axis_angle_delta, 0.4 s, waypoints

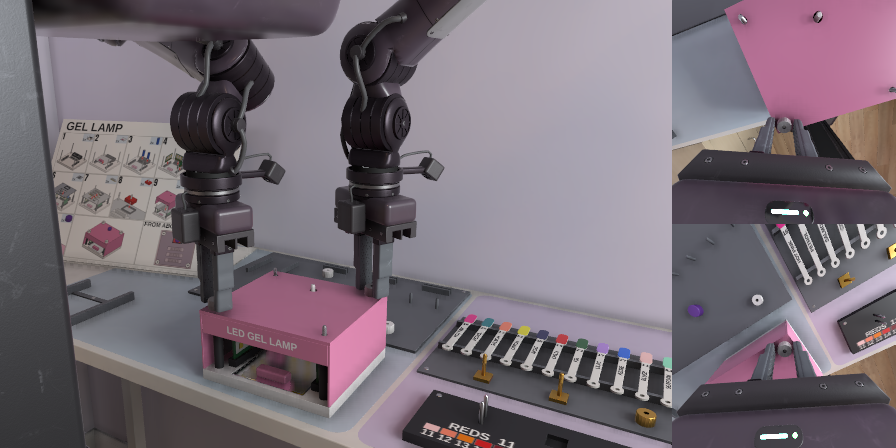R 366 24 103, 0 0 -100, -30 -95 0, 26. L 209 144 104, -1 0 -100, -22 -98 0, 26. Base. Camera -205 -376 375, 75 61 -27, 63 -78 1

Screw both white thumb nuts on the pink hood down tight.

right rotation: 0.00 0.00 1.00 54.2
left position: -0.1 0.0 0.1; rotation: 0.00 0.00 1.00 54.3
base: 0.0 0.0 0.0
